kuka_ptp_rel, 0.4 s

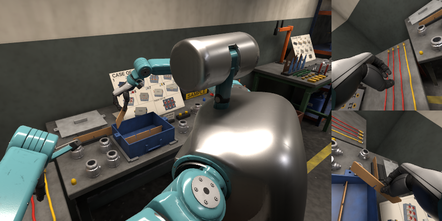R joints 111 52 -92 103 79 -63 33, 577 -209 1017, 0 0 -100, 93 37 0, 0, tips 15 41 124, 21 54 126, 5 54 125. L joints 130 74 -105 129 74 -74 57, 472 300 1033, 0 0 -100, -100 0 0, 15, tips 15 -31 124, 21 -62 125, 4 -62 125. Torso joints 249. Base. Camera 15 480 1463, 39 -80 -47, -90 -44 0

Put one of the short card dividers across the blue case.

R: PTP_REL {A1 -1.49, A2 8.90, A3 3.57, A4 4.78, A5 12.50, A6 1.04, A7 -23.16}
L: GRIP(15.8)
